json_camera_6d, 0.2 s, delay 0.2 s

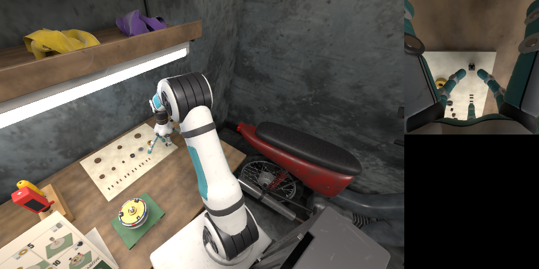R -200 39 922, 0 70 71, -8 71 -70, 155, tips 0 -118 127, 112 -36 129, 12 17 147, -69 95 130, -19 -6 147. Base. Camera 731, 0 -70 -71
{"arm": {"position": [-0.200, 0.039, 0.922], "rotation": [0.997, 0.061, -0.057, -0.083, 0.709, -0.700], "gripper": 0.155, "thumb": [0.000, -0.118, 0.127], "index": [0.112, -0.036, 0.129], "middle": [0.012, 0.017, 0.147], "ring": [-0.069, 0.095, 0.130], "little": [-0.019, -0.006, 0.147]}, "base": [0.000, 0.000, 0.000]}

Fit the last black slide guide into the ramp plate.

{"arm": {"position": [-0.200, 0.051, 0.934], "rotation": [0.996, 0.068, -0.063, -0.092, 0.710, -0.698], "gripper": 0.155, "thumb": [0.000, -0.119, 0.127], "index": [0.111, -0.036, 0.130], "middle": [0.012, 0.017, 0.147], "ring": [-0.069, 0.094, 0.130], "little": [-0.019, -0.006, 0.147]}, "base": [0.000, 0.000, 0.000]}
